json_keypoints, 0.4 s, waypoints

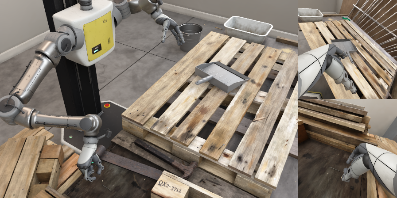R 518 -532 52, 39 0 -92, 0 -100 0, 7, tips 17 34 122, 18 67 124, 7 47 80, -11 43 71. L 493 141 393, 54 -53 -65, -42 -84 34, 104, tips 9 10 133, 25 -112 135, 7 -113 135, -11 -113 131. Camera 1107 -1015 1095, -42 64 -64, 84 55 0
{"right": {"points": [471.4, -531.6, 162.6, 518.4, -518.5, 52.2, 518.4, -545.5, 52.2], "thumb": [16.9, 33.9, 122.2], "index": [18.2, 67.2, 123.9], "middle": [6.8, 46.9, 80.0], "ring": [-10.9, 43.3, 71.3]}, "left": {"points": [428.2, 204.9, 471.7, 466.7, 88.9, 414.3, 518.4, 192.9, 371.9], "thumb": [8.8, 9.9, 133.1], "index": [24.9, -112.5, 134.8], "middle": [6.5, -112.5, 135.3], "ring": [-11.3, -113.2, 131.3]}}

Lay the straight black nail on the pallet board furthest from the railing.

{"right": {"points": [514.7, -531.0, 120.7, 560.9, -517.1, 10.0, 561.2, -544.0, 10.0], "thumb": [16.7, 34.3, 122.4], "index": [17.6, 67.6, 123.5], "middle": [6.7, 46.8, 80.0], "ring": [-10.9, 43.3, 71.8]}, "left": {"points": [428.5, 204.9, 471.4, 467.1, 88.9, 414.2, 518.8, 192.9, 371.7]}}
